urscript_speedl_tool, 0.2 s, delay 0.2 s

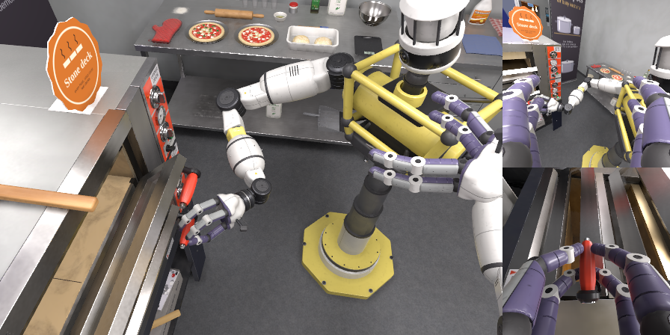R -236 1129 630, -80 -7 -60, 10 -100 -1, 14, tips 30 -17 233, 29 22 233, -29 13 233, -29 -9 232. L 370 581 580, -62 20 76, 74 -15 65, 202, tips 30 117 235, 29 -117 234, -29 -117 234, -29 117 234. Camera 2109, 0 77 64, 100 0 0

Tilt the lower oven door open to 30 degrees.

speedl(in_tool([0.012, -0.008, -0.013, -0.06, 0.01, -0.05]), a=5) # right
rq_move(255) # right
set_thumb([0.000, 0.000, 0.000]) # right
set_index([0.000, 0.006, 0.005]) # right
set_middle([0.000, 0.000, 0.000]) # right
set_ring([0.000, 0.000, 0.000]) # right
speedl(in_tool([0.000, 0.000, 0.000, 0.00, 0.00, 0.00]), a=5) # left
rq_move(0) # left
set_thumb([0.000, 0.000, 0.000]) # left
set_index([0.000, 0.000, 0.000]) # left
set_middle([0.000, 0.000, 0.000]) # left
set_ring([0.000, 0.000, 0.000]) # left
